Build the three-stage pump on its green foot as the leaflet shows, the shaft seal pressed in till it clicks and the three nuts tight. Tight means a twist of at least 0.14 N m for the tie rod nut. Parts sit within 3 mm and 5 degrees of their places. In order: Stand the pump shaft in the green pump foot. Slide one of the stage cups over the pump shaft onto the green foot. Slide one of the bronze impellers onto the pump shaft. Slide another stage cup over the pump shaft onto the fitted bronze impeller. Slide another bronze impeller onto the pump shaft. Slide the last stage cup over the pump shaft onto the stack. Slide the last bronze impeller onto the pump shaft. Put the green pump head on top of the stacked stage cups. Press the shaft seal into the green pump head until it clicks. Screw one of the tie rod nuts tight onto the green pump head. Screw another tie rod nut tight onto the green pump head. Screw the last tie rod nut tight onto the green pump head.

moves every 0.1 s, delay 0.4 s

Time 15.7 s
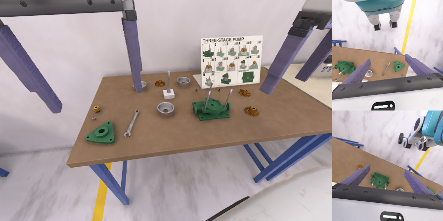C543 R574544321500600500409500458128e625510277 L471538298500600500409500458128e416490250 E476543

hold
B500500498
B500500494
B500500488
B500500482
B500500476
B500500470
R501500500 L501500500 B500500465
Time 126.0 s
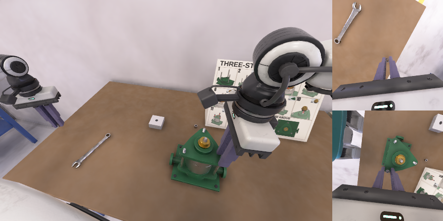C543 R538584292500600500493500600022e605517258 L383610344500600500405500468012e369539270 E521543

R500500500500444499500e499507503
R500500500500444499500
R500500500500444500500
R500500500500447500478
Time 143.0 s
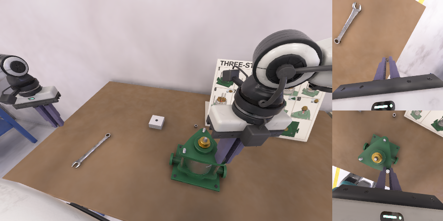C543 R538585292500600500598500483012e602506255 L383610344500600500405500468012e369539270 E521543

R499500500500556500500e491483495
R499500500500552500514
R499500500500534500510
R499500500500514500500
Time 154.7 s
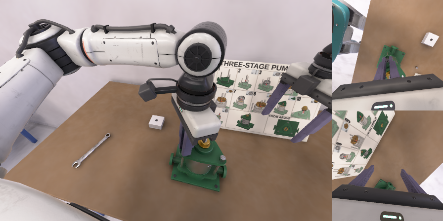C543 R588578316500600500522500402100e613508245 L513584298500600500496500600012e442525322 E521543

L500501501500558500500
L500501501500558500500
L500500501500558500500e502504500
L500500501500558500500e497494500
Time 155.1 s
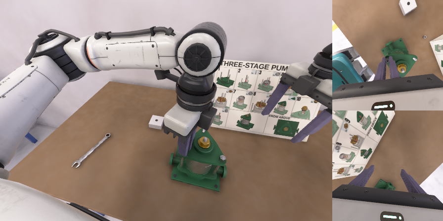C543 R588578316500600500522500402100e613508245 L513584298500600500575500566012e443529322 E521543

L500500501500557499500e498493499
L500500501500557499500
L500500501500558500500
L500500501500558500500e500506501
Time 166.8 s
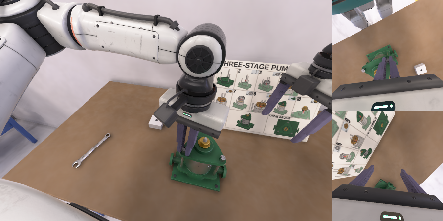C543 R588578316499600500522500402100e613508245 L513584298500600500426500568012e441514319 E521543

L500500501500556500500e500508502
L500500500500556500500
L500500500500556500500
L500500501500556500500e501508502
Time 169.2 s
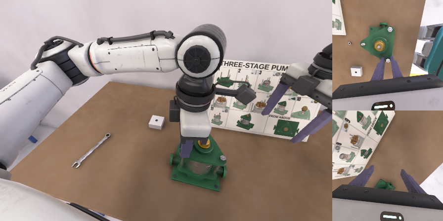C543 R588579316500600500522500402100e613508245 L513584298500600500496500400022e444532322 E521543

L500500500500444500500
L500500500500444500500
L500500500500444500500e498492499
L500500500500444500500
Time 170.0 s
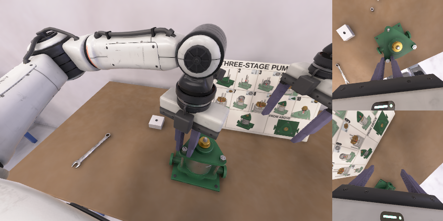C543 R588578316499600500522500402100e613508245 L513584298500600500593500463022e443527322 E521543

L500500500500444500500e498490498
L500500500500444500500
L500499500500444500500
L500500500500444500500e499490498
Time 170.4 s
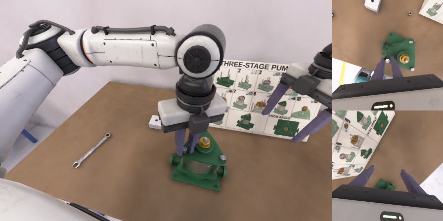C543 R588578316500600500522500402100e613508245 L513584298500600500588500547022e442524321 E521543

L500500500500444500500
L500500500500444500500
L500500500500444500500e499489497
L500500500499444500500
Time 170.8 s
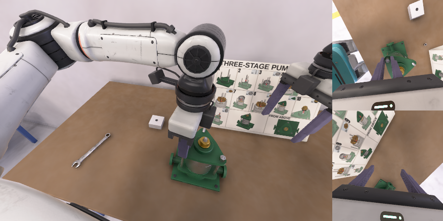C543 R588578316499600500522500402100e613508245 L513584298500600500521499598022e441519320 E521543

L500499500499444500500
L500500500500444500500e499488496
L500500500500444500500
L500500500500444500500
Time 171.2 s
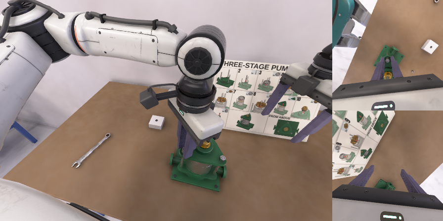C543 R588579316500600500522500402100e613508245 L513585298500600500439500580022e441515319 E521543

L500500500500444500500e500487495
L500500500500447500478
L500500500500466500500
L500500499500486500500
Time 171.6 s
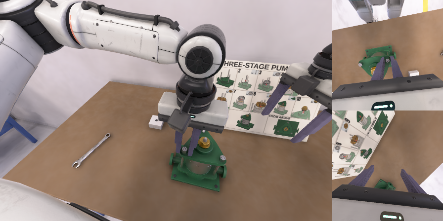C543 R588578316499600500522500402100e613508245 L513585298500600500400500505022e441510317 E521543

hold
L500500500
hold
hold
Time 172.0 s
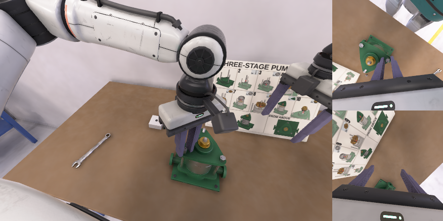C543 R588579316500600500522500402100e613508245 L513585298499600500411500454022e441507316 E521543

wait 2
L500500500500524500500
L500500500500548500500e499510504
L500500500500555500500
L500500501500556500500
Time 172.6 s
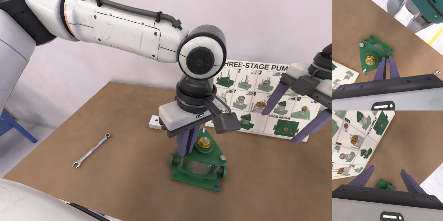C543 R588579316500600500522500402100e613508245 L513585298500600500412500453012e441507316 E521543

L500500501500556500500e500510504
L500500501500556500500
L500500501500556500500
L500500501500556500500
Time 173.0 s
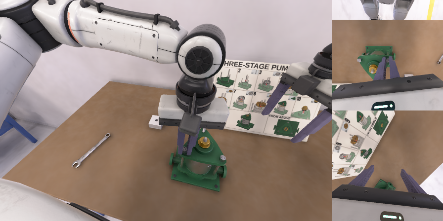C543 R588578316499600500522500402100e613508245 L513584298500600500405500531012e441512318 E521543

L500500501500556500500e501508502
L500500501500556500500
L500500501500556500500
L500500501500556500500
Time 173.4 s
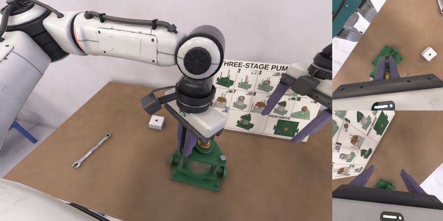C543 R588579316500600500522500402100e613508245 L513585298500600500462500592012e441517320 E521543

L500500501500556500500e502506501
L500500501500556500500
L500500500501556500500
L500500500501556500500
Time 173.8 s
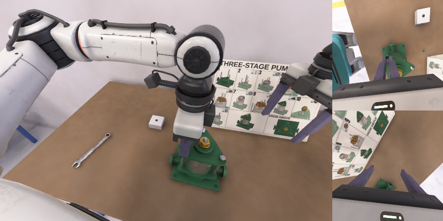C543 R588578316499600500522500402100e613508245 L513585298500600500546500589012e442522321 E521543

L500500500500556500500e502506501
L500500501500557500500
L500500500500557500500
L500500500500556500500e501506501
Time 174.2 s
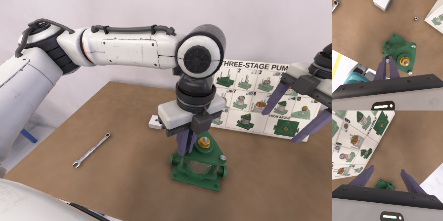C543 R588578316499600500522500402100e613508245 L513585298500600500597500523012e442525322 E521543

L500500500500556500500
L500500500500556500500
L500500500499556500500
L500500500499553500515e499505501
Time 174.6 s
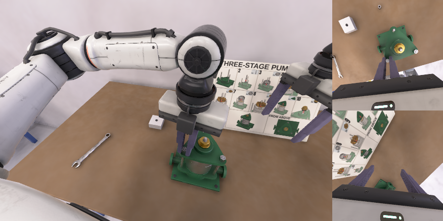C543 R588578316500600500522500402100e613508245 L513585298500600500580500440012e443528322 E521543

L500500501500534500510
L500500500500514500500
hold
hold
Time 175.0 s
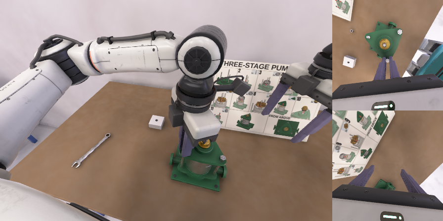C543 R588579316499600500522500402100e613508245 L513585298500600500508500400012e444531322 E521543

L500500500
hold
hold
hold
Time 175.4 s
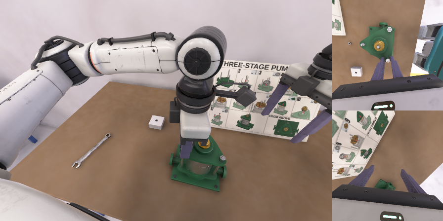C543 R588579316500600500522500402100e613508245 L513585298500600500496500400022e444532322 E521543

L500500500500476500500
L500500500500452500500
L500500500500445500500e498492499
L500500500500444500500
L500499500500444500500
L500500500500444500500
L500500500500444500500e497491499
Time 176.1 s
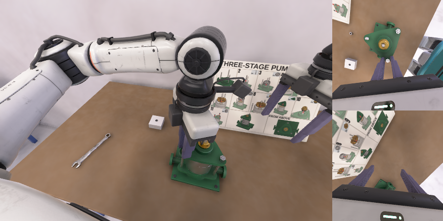C543 R588579316500600500522500402100e613508245 L513585298500600500541500409022e443530322 E521543

L500500500500444500500
L500500500500444500500
L500500500500444500500e499490498
L500500500500444500500
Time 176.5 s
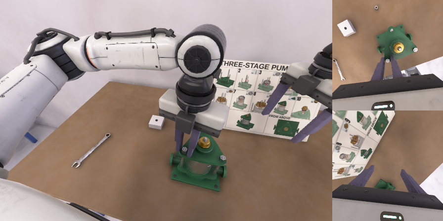C543 R588578316499600500522500402100e613508245 L513585298500600500596500473022e442527322 E521543

L500500500500444500500
L500500500500444500500
L500500500500444500500e500488497
L500500500500444500500
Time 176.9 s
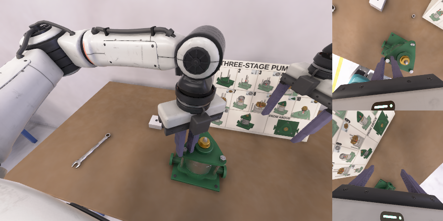C543 R588578316500600500522500402100e613508245 L513585298500600500583500556022e442523321 E521543

L500499500500444500500
L500500500499444500500
L500500500499444500500e499489497
L500500500500443500500
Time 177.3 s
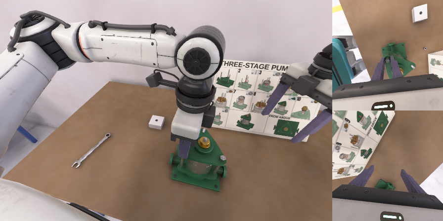C543 R588578316500600500522500402100e613508245 L513585298500600501512499599022e441519320 E521543

L500500500500444500500
L500500500500444500500e500487495
L500499500500444500500
L500499500500444500500
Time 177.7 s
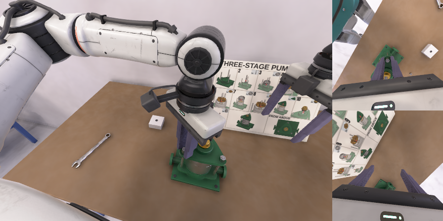C543 R588579316500600500522500402100e613508245 L513585298500600500432500573022e441514319 E521543

L500500500500448500478
L500500500500466500500
L500500500500486500500
L500500500500496499500
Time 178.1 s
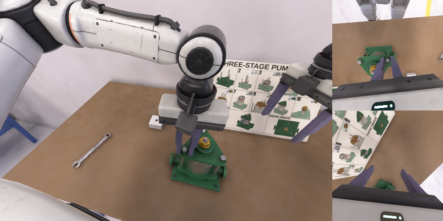C543 R588578316499600500522500402100e613508245 L513585298500600500400500495022e441509317 E521543

hold
hold
hold
hold
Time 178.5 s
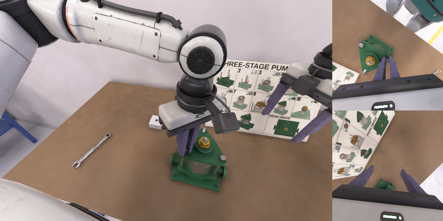C543 R588578316500600500522500402100e613508245 L513585298499600500411500454012e441507316 E521543

L500500500500523500500e501502501
L500500500500546500500
L500500500500552500500
L500500500500553500500e501512504
L500500500500553500500
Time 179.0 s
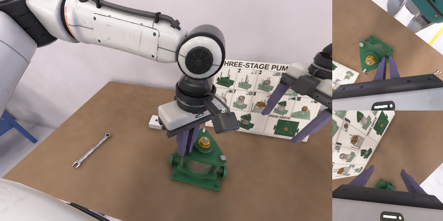C543 R588578316500600500522500402100e613508245 L513585298500600500409500458012e441508317 E521543

L500500500500553500500e501509503
L500500500500553500500
L500500500500553500500
L500500500500553500500
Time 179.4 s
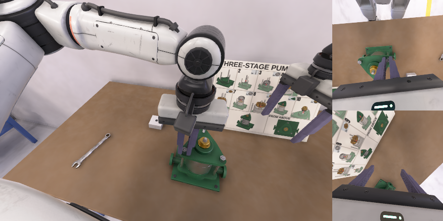C543 R588579316500600500522500402100e613508245 L513585298500600500407500537012e441513319 E521543

L500500500500553500500e500508502
L500500500500553500500
L500500501500553500500
L500500501500553500500e501508502
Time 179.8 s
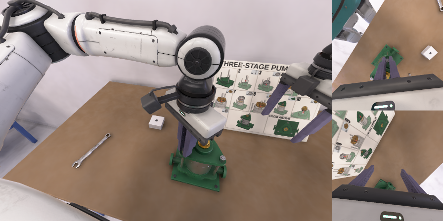C543 R588579316500600500522500402100e613508245 L513585298500600500464500593012e441518320 E521543

L500500501500553500500
L500500501500553500500
L500500501500553500500e501506501
L500500501500553500500
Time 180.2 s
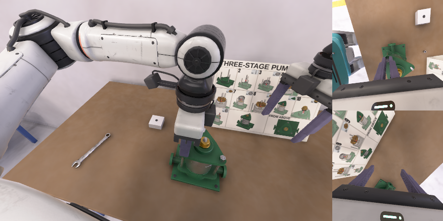C543 R588578316499600500522500402100e613508245 L514585298500600500543500590012e442522321 E521543

L500500501500553500500
L500500501500553500500
L500500501500553500500e500505501
L500500501500553499500
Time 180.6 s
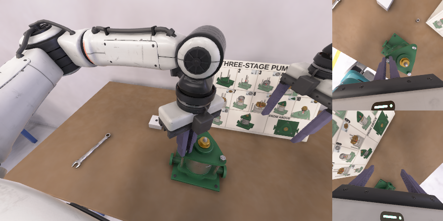C543 R588578316500600500522500402100e613508245 L513585298500600500595500530012e442525322 E521543

L500500501500550499500
L500500501500538500500
L500500501500526500500
L500500501500521500500
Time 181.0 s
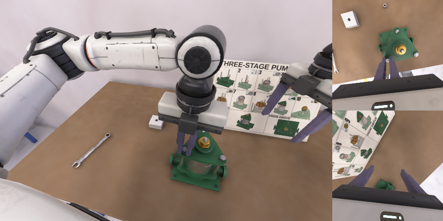C543 R588578316499600500522500402100e613508245 L513585298500600500587500451012e443529322 E521543

L500500501500520500500e499498500
L500500501500519500500
L500500501500519500500
L500500501500520500500
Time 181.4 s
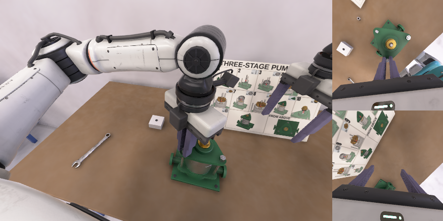C543 R588578316500600500522500402100e613508245 L513585298500600499551500414012e443531322 E521543

L500500501501519500500
L500500500501512500500
hold
hold
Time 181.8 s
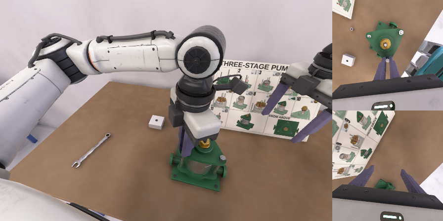C543 R588578316500600500522500402100e613508245 L513585298500600499525499403012e443531322 E521543

L500500500500501500515
L500500501500501500510
hold
hold
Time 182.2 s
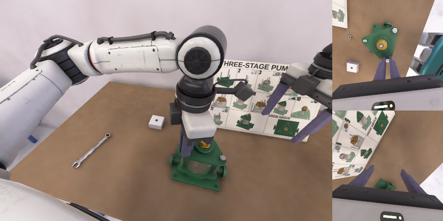C543 R588578316499600500522500402100e613508245 L513585298500600500512500401013e444531322 E521543

L500498500
L501488502
L503478506500497500500
L507477516500485500500
L511482526500474500504e502481497
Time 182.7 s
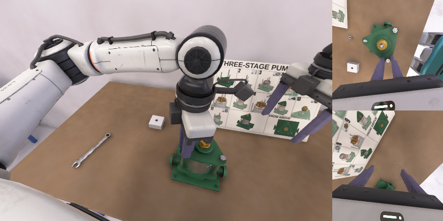C543 R588578316500600500522500402100e613508245 L513584298500600500511500401023e444531322 E521543

L513491531500469500500e503483497
L513499531500468500506
L513505530500469500500
L512509530501469500500
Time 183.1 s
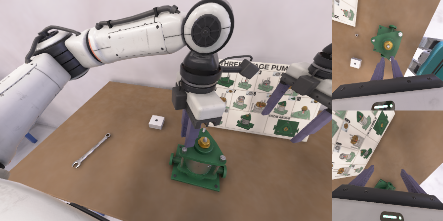C543 R588578316500600500522500402100e613508245 L516575305500600500532500405023e445525321 E521543

L513514532501469499500
L515518534501470499503
L514523534501471500500e514508500
L513527531501471500500e513507499
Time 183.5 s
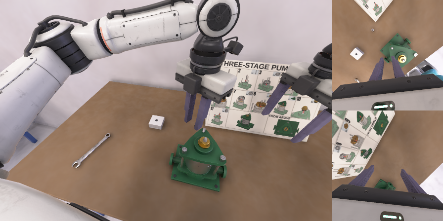C543 R588578316500600500522500402100e613508245 L522577319499600499573500432029e449524321 E521543

L513530531501470500500
L513532532501469499504
L513533531501470499500
L512532527501472500500
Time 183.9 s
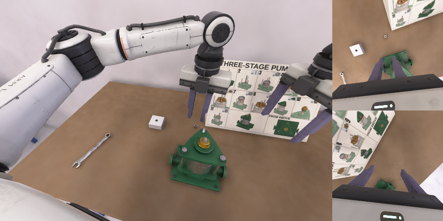C543 R588579316500600500522500402100e613508245 L528587334500600499596500472032e455528321 E521543

L508528518501482500500
L505523509501493499500
L502513504
hold
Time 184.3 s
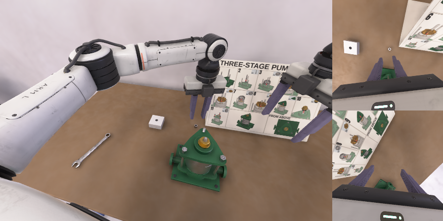C543 R588578316500600500522500402100e613508245 L533601347500600499598501518036e464535320 E521543

hold
hold
L501512501
L502524502
